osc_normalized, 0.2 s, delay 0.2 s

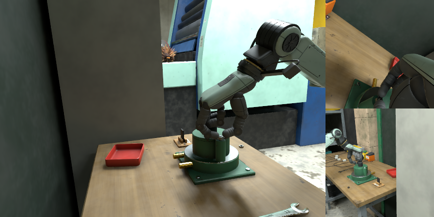R 689 153 916, -2 -10 -99, 98 -19 0, 0, tips 22 42 129, 25 69 130, 8 52 81, -13 49 73. Camera 896 643 1110, -14 -97 -21, -99 15 -5

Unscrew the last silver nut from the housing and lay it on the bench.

[0.002, 0.008, 0.001, -0.008, 0.004, 0.412, 1.00, 0.000, 0.007, 0.000, 0.000, 0.000, 0.000, 0.000, 0.002, -0.011, 0.000, 0.000, 0.000]
